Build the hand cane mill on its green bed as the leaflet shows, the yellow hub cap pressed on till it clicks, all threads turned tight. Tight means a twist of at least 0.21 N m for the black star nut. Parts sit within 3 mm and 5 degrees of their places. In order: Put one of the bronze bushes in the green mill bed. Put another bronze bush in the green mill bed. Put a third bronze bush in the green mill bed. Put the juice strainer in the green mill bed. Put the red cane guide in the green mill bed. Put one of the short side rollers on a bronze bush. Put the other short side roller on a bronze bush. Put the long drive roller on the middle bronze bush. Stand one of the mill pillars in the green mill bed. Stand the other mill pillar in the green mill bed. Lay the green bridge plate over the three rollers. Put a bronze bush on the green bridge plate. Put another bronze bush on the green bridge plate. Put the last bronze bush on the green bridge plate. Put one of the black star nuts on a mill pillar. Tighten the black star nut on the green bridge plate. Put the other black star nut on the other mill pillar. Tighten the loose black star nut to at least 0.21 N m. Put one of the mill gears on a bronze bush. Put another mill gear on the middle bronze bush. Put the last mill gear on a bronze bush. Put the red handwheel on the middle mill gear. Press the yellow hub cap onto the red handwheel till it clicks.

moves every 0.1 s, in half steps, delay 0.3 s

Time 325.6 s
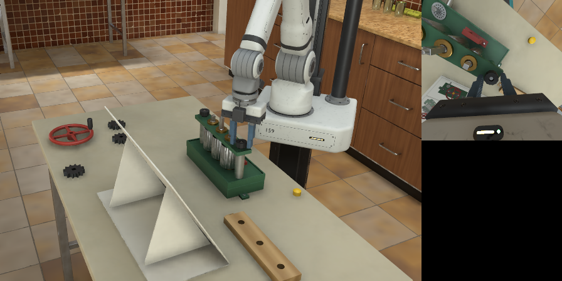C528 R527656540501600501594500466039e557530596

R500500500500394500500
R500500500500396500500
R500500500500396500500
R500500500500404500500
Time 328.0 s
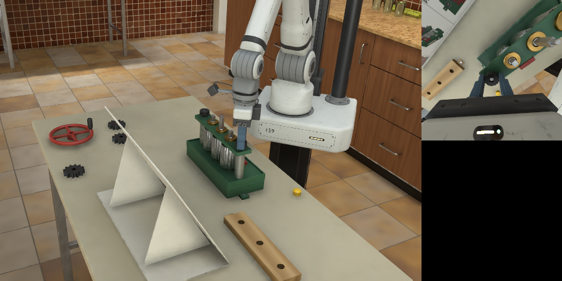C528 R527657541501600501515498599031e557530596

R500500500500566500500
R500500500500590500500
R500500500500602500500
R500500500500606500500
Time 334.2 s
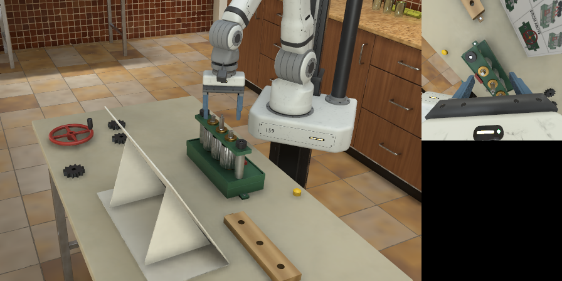C528 R510641552501600500400501502080e559527608

R413532565502502501500
R415548563502502501500
R418558562502502501500
R420558561499502502500
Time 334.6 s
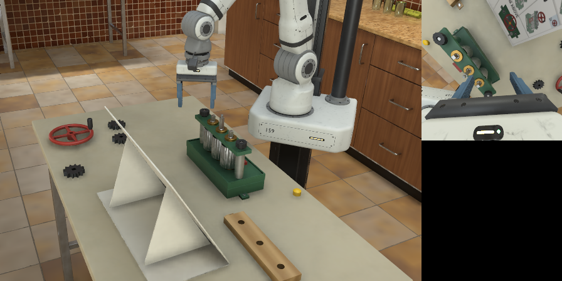C528 R492640567501600500400501503081e554527611

R420558561499502502500
R420558561502502501500
R418558560502502501500
R418558560
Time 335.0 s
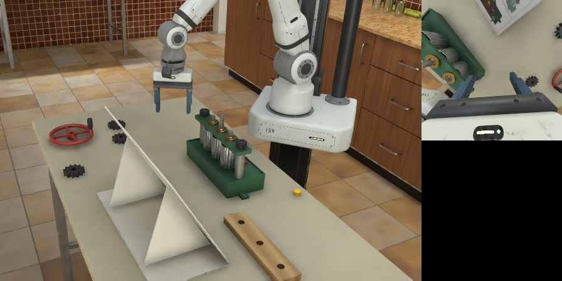C528 R473653581501600500400501505081e536533610

R420558561499502502500
R420558561499504502500
R420558561
R420558561502502501500
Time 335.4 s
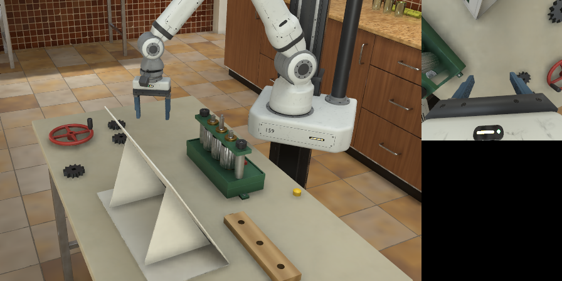C528 R456665594502600500400502506081e520541612

R421558559502502501500
R426554556
R442542545
R461528530499502502500
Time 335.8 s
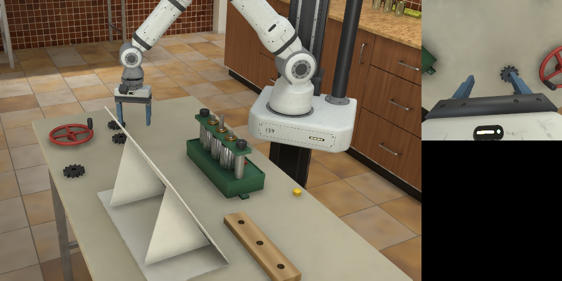C528 R441676605502600500400502508081e508550615

R481514513
hold
hold
R500500500
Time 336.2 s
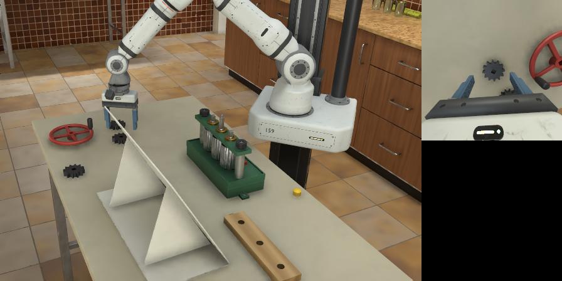C528 R431683613502600500400502509081e497560619

R500502500
R500512500
R500526500
R498538499
R499544497
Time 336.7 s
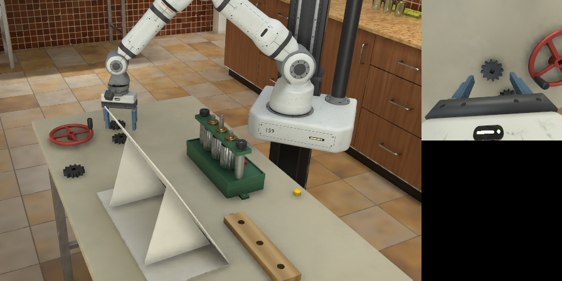C528 R430684614501600500400501509081e497561620

R501536498
R500526500
R499512502
hold
